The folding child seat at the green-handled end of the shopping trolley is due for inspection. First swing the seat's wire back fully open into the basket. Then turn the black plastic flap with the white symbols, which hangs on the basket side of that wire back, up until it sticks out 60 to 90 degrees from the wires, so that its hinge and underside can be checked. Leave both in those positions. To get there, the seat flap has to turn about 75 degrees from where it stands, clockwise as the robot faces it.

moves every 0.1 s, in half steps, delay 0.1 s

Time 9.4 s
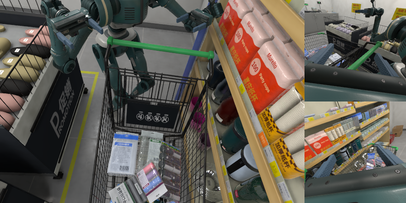C552 R457595385573508432432507427110e406665427 L554610456419515444445512583110e588653541

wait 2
R504500501500498500500
R512498502500496500500
R520496504499494502500
R528494505497490501500e509494486
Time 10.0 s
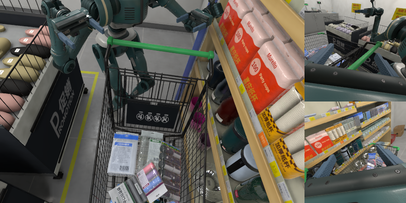C552 R458594385574508434433507426110e406665427 L554610456419515444445512583110e588653541

R535492509497486501500e516494482
R541492509497484501500e514492481
R548492513497484503500e512488481
R553492517497480503500e514486477
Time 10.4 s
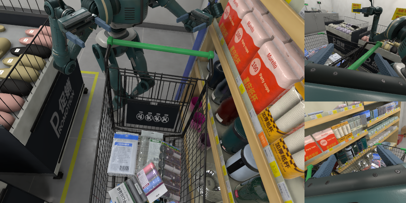C552 R466593386580508441441505420110e408663424 L554610456419515444445512583110e588653541

R560490523496478505500e517482474
R564490524496476505500e517480472
R566492529496476507500e517476472
R569494533497474510500e518474470
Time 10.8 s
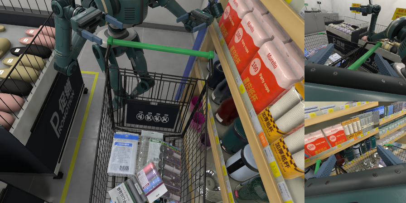C552 R480591392589510456456500410110e412658417 L554610456419515444445512583110e588653541

R570496537497472510500e518472470
R571498541495472509500e522470471
R572502544494472511500e517468472
R570504545496472513500e515462471
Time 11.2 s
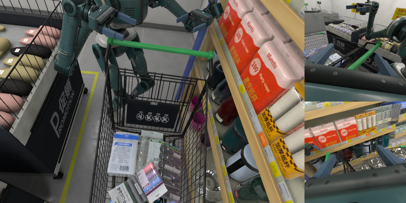C552 R493591399595515472472496404110e415654412 L554610456419515444445512583110e588653541

R566510548497474516500e515460471
R564516550496474518500e515458473
R560520549496476518500e512458475
R555526545498478518500e509458478
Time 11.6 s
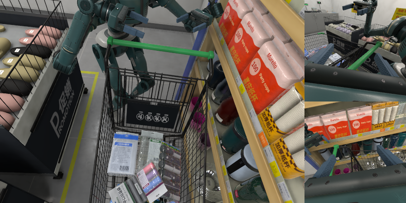C552 R507593409596527489491491401110e418645406 L554610456419515444445512583110e588653541

R550532541498480520500e509456480
R544536539499480523500e508454482
R538542533499482523500e500454485
R531546527502486521500e495454490
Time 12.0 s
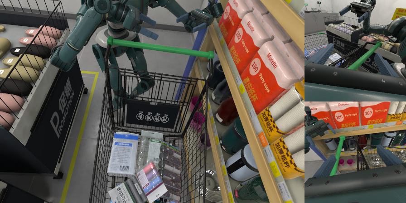C552 R517600417591541502507490401110e420636402 L554610456419515444445512583110e588653541

R527548521502490521500e495456490
R520550515503492524500e492454491
R514554509503494524500e489456494
R508554502503496522500e486460498
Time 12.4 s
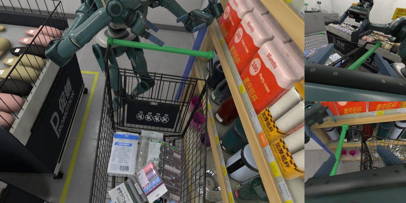C552 R522612421582557510516494401110e418624400 L554610456419515444445512583110e588653541

R503554497506500521500e485464500
R501552492506502521500e487466500
R495552488506504521500e485466501
R490550484507504519500e484470503
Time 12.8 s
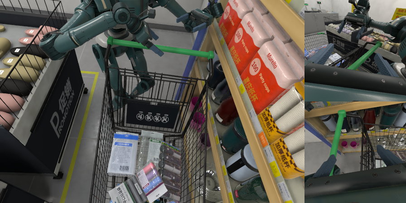C552 R522623420572568512515501401110e416617400 L554610456419515444445512583110e587653541

R487548481507506517500e482472505
R486546479508508515500e482478505
R483542480508508515500e483478507 Le501498503
R481542479508508513500e483482507 Le503500499
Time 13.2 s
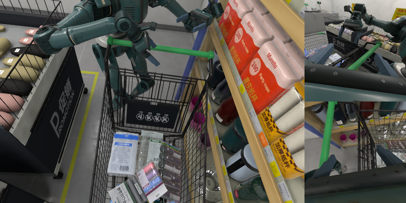C552 R520632416566574512511507401110e413613400 L554610456419515444445512583110e587653541

R481538479509508511500e485484508
R481534479507510511500e485486508
R481530481507510511500e487486506
R482528484508508509500e487490506
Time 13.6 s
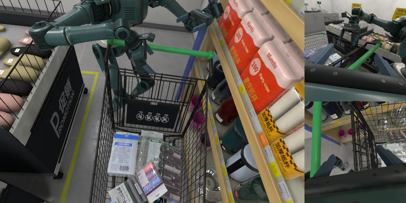C552 R516640412560579513503514401110e410609402 L554610456419515444445512583110e588653541

R482526484506508506500e489492507
R484524484505508506500e487494506
R485518487505506506500e490494505
R488514490505504504500e492498504
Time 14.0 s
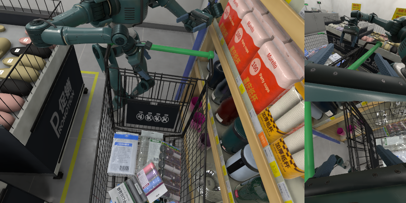C552 R512645409557581513497518402110e407608403 L554610456419515444445512583110e588653541

R492512493503504503500e495500503
R493510496501504503500e495498503
R495506496e499496502
R499502497502500501500
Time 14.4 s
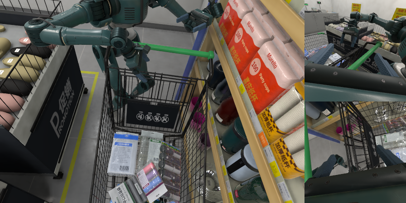C552 R511647408556582514494520402110e406607404 L554610456419515444445512583110e588653541

hold
R500502500500500500500
hold
R499500502500500500460
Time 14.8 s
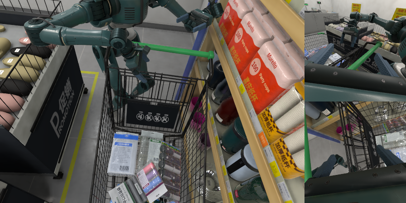C552 R511647407556582514494521402110e406607404 L554610456419515444445512583110e588653541

R499504502500500500460
R501510504500500500460
R501514504502500501460
R500516506502500501460
